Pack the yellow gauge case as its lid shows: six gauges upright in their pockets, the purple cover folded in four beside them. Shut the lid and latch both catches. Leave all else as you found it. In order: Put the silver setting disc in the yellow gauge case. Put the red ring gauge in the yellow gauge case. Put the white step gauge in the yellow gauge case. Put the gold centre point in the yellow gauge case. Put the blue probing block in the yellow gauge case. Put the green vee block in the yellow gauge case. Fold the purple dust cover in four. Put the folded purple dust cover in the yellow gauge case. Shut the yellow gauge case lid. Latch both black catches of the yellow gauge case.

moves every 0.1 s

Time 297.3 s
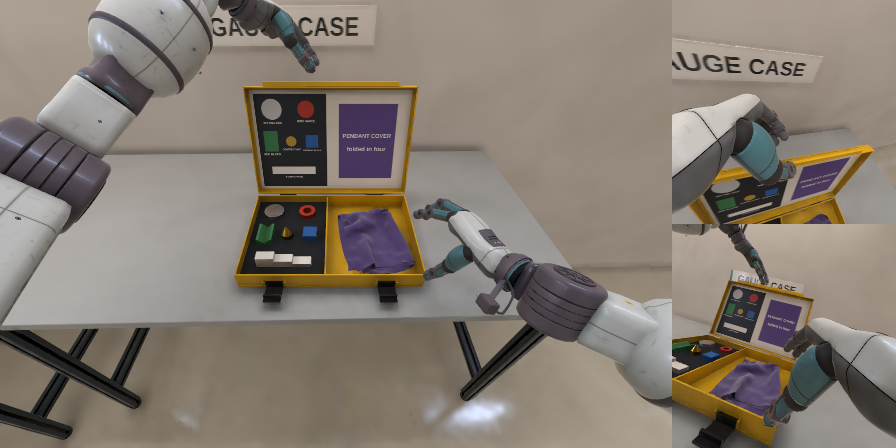C545 R550616352455576548495444583110t521492653i530623655m505623654e664584233 L486554443565576490501486401042t521473653i530411655m506411655e406555326 E500545

R521505490504496507500 L500510498
R519505491503497506500 L501509497
R518505491503497506500 L500511497
R517504492503497506500 L499510498
R518505493503496507500 L499510498
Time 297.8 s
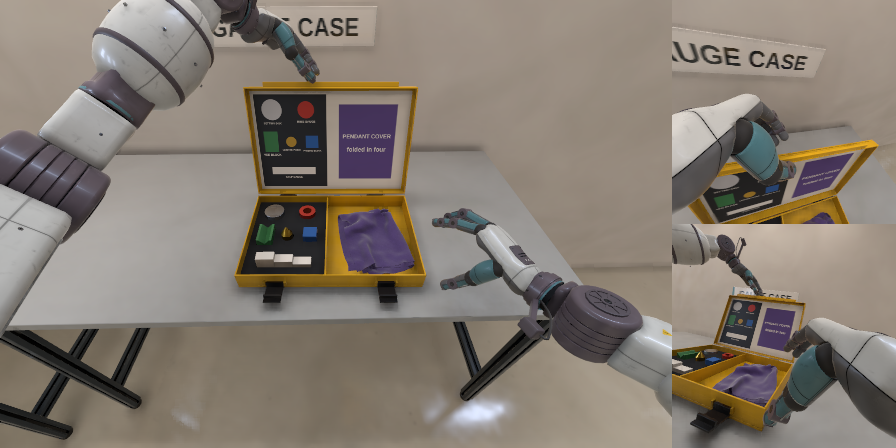C545 R559618348445567549496439579110t521492653i530623655m505623654e667581218 L486560442565576490500486401042t521473653i530411655m506411655e404559325 E500545

R519506493504496507500 L500512497
R522508493504496507500 L500513496
R522508493503496508500 L500513496
R522508494503496508500 L500514496
R518508495503497507500 L501516496
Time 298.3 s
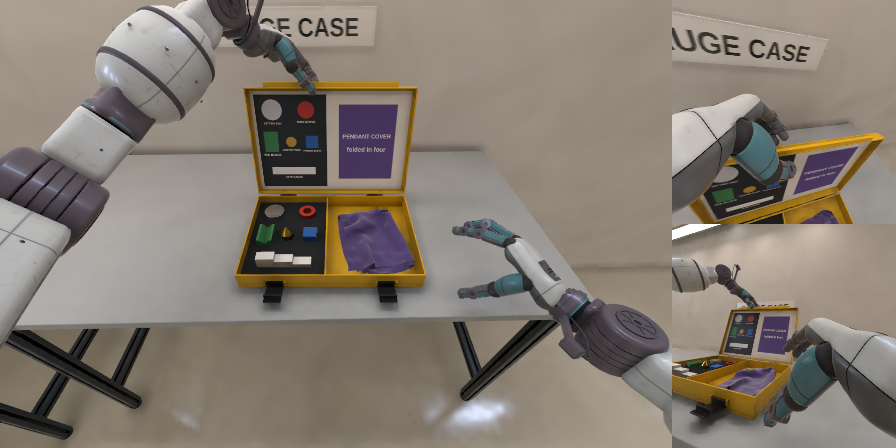C545 R570621344433557549499434575110t521492653i530623655m505623654e659597200 L486567440565576490500486401042t521473653i530411655m506411655e402564323 E500545

R511505497
L500503499
hold
hold
L500498487503500500500
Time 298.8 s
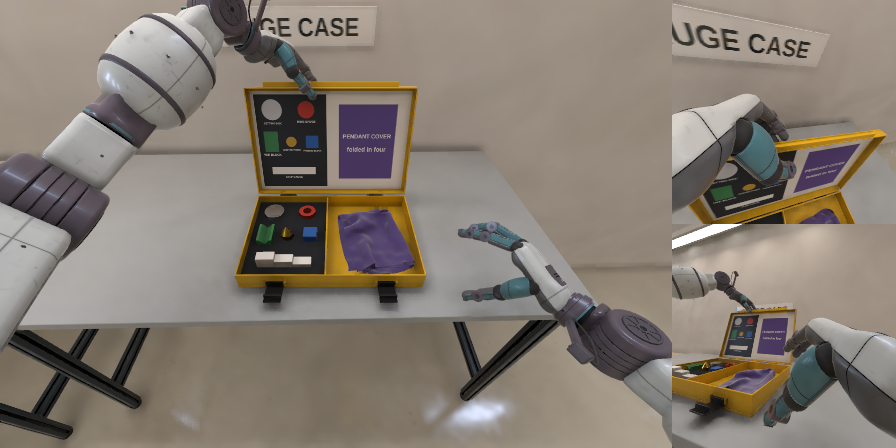C545 R571621344432555549500433574110t521492653i530623655m505623654e655601196 L486568440565576490500486401042t521473653i530411655m506411655e402565323 E500545

L500494472507500500500e470511484
L499492457510500500500
L499491449512500500500
L499493446513500500500i500502500
L500496446513501500500
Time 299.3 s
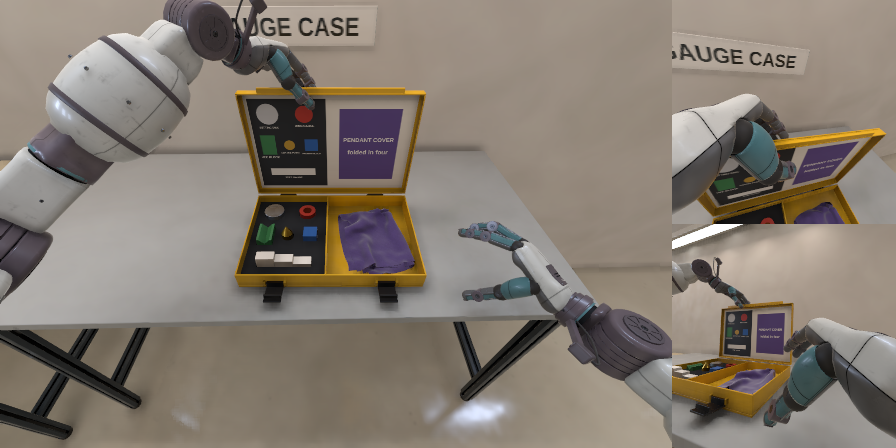C545 R571621344432555549500433574110t521492653i530623655m505623654e656601196 L486564417564577506501507400042t521473653i530411655m506410655e383573310 E500545

L501502446513501500500
L501507447513501500500e466517464
L500512448512501500500
L500515449511501499500i500499500
L500522451510501499500
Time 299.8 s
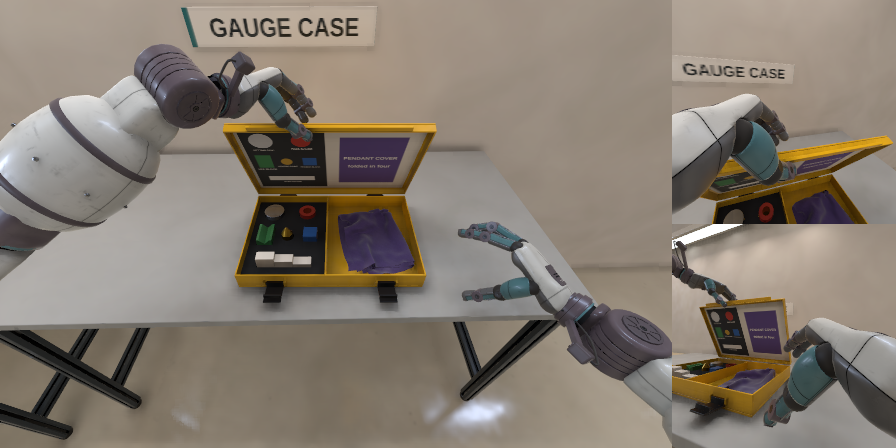C545 R571621344432555549500433574110t521492653i530623655m505623654e656601196 L486569391564573523501529404043t521474653i530411655m506410655e367583292 E500545

L501525453510501500500
L501529456510500500500
L500532458510500500500e483524459
L500535461510501500500e486525458
L500538463510501500500t500498500e490528456
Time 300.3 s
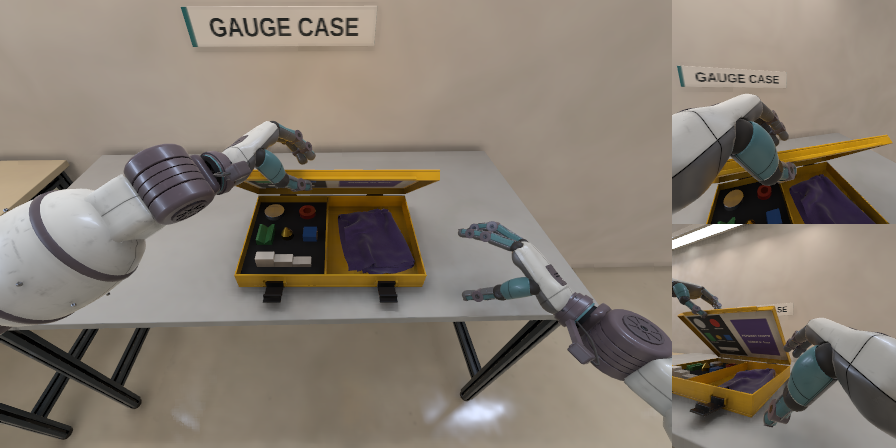C545 R571621344432555549500433574110t521492653i530623655m505623654e656601196 L486584370564568535500546411044t521475654i530410655m506411655e358596272 E500545

L500542467510500500500e495532454
L500544470511500500500t500497499e499535452
L500546474511500500500e504537450
L500549477510500500500
L500550481510500499500
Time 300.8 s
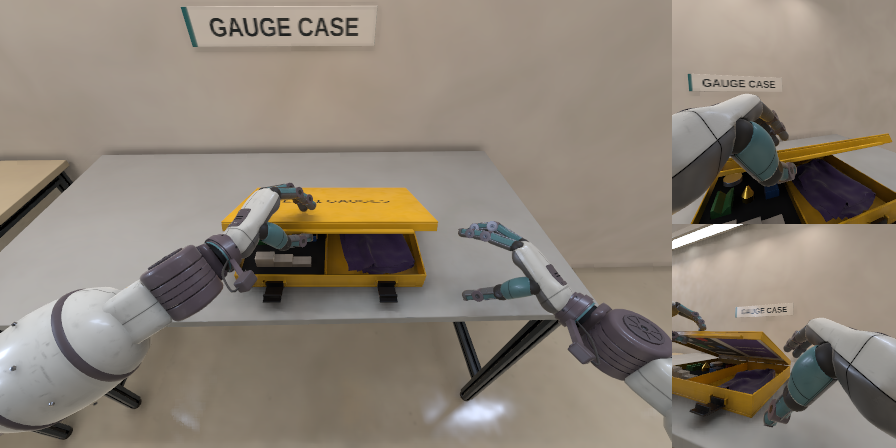C545 R571621344432555549500433574110t521492653i530623655m505623654e656601196 L486605355564560547500561421043t521474653i530410655m506411655e358613247 E500545

L500551484510500500500t500497500
L500547488509500500500
L499540492508499500500t501496500
L499531493506499500500
L500523493505500500500
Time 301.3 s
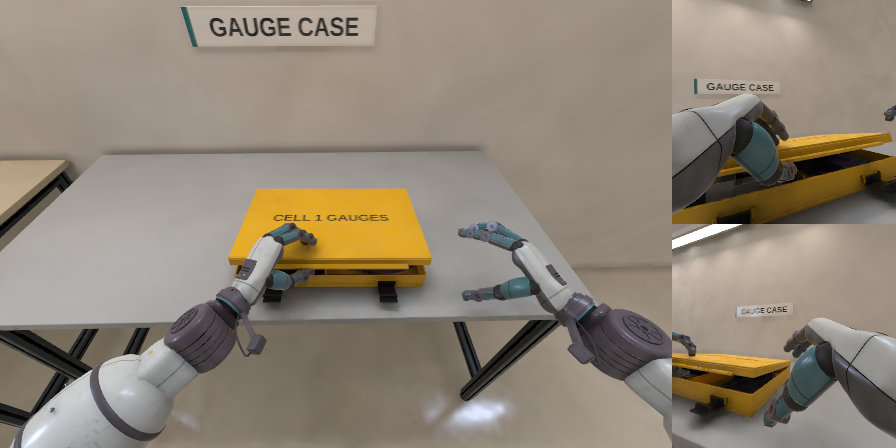C545 R571621344432555549500433574110t521492653i530623655m505623654e656601196 L486625349564553555500572431043t521473653i530410655m506410655e370631222 E500545

L500515492504500500500
L500511489
L500508488501500500500t501497500
L500508486t501499500m500503499
L500504483t501498500
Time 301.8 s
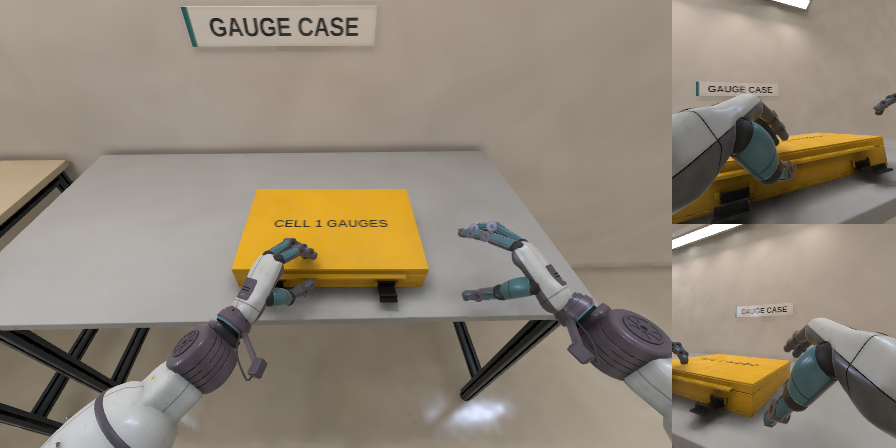C545 R571621344432555549500433574110t521492653i530623655m505623654e656601196 L486630343564551557500574433040t521471653i530410655m506411654e375636211 E500545

L500502481t501499500m500501500e500499480
L500501486t500502500m500499500e500499486
Lm500499500e500500494
hold
Lt500501500
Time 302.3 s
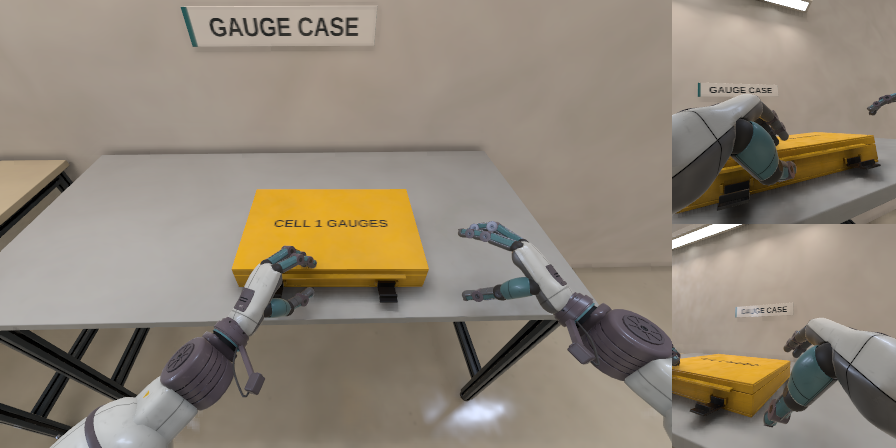C545 R571621344432555549500433574110t521492653i530623655m505623654e656601196 L486630339564551557500574433042t522473653i530410655m506410654e376636205 E500545

hold
R494500499 L495497495t500504500i500497500m500497500e495496495
R483501497 L487491487t500507500i500493500m500493500e488489486
R472502496 L478488484499500499500t500510500i500491500m500490500e479480482
R466502495 L471488487498500499500t500511500i500490500m500489500e473474485
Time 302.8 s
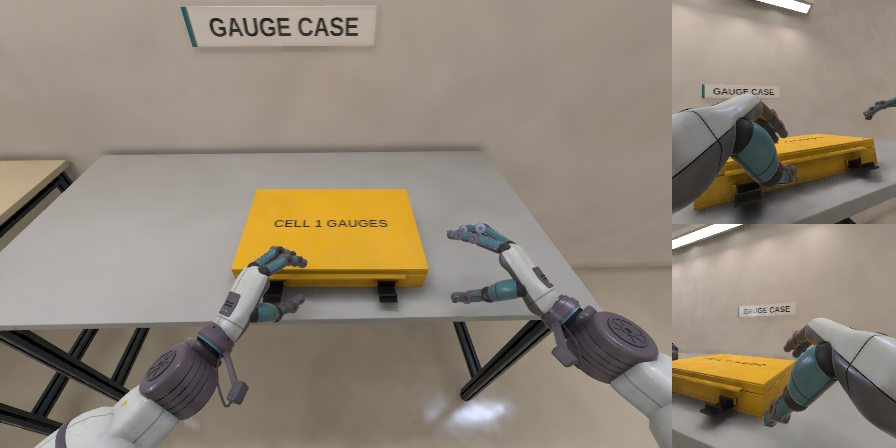C545 R563622343432555549500433574110t521492653i530623655m505623654e655602198 L480627334565551556500574432058t521481653i530403655m506402654e371632201 E500545

R465502495 L468491496496501499500t500512500i500489500m500489500
R465503495 L468495506495502498500t500512500i500489500m500489500
R465503495 L470497513495502498500t500512500i500489500m500489500
R464503495 L473498513495502498500t500511500i500489500m500489500
R464502495e495510516 L480498510496501499500t500511500i500489500m500489500
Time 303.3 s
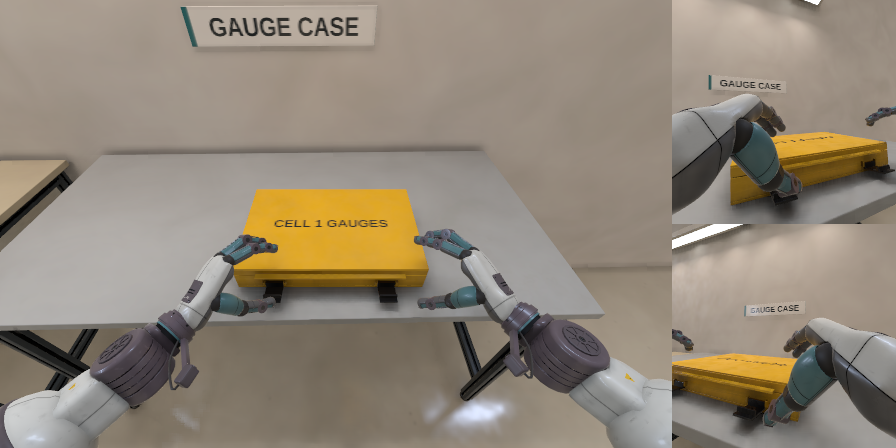C545 R545623340432555549500433575110t521492653i530623655m505623654e653607204 L465624337568554550500568426094t521499653i530385655m506384654e356617203 E500545

R465502495e495510517 Lt500510500i500490500m500490500
R467502495e494510517 L498500501
R471503495e494510515
R479501496e495508511
R490501498e498504505
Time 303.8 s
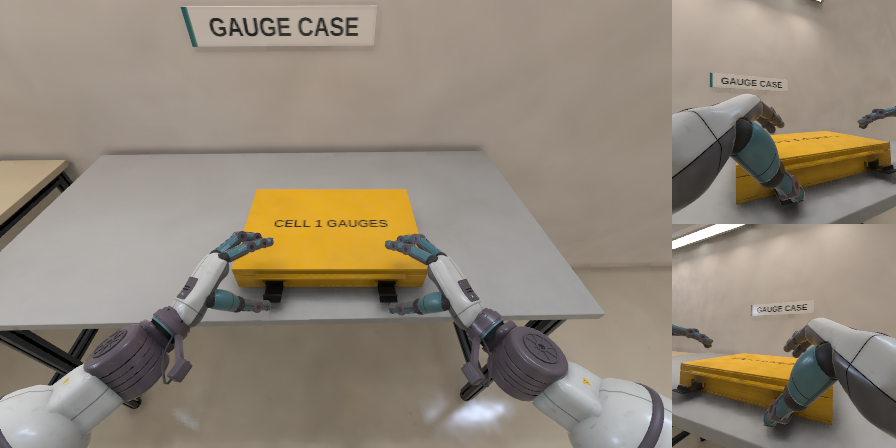C545 R531624338432555549500433575110t521492653i530623655m505623654e650613211 L463624338568555549500567426110t521507653i530377655m505377654e354615204 E500545

Re500500502
hold
R500500500 L500500500
R500501501 L500502500
R499509504 L501510502
